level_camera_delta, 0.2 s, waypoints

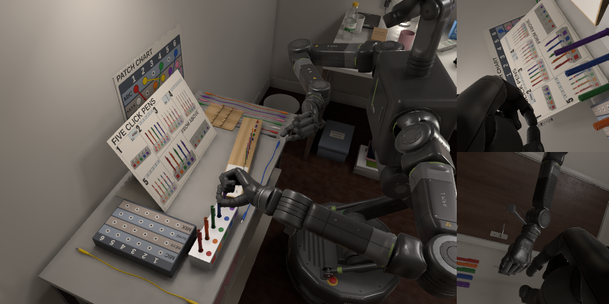R 179 681 765, -87 22 -44, 37 -28 -88, 4, tips 15 33 124, 16 61 125, 6 43 75, -10 40 66, -21 39 60. L -33 690 547, -93 36 1, -2 -1 -100, 0, tips 17 -38 107, 20 -52 108, 7 -44 68, -10 -41 61, -22 -40 55. Base. Camera 1695, 0 70 71, 100 0 0

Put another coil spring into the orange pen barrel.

R499500500500500500501t500500500i500500500m500500500r500500500l500501499 L471508482500488500500t500497498i500504499m500500500r500501501l500500500
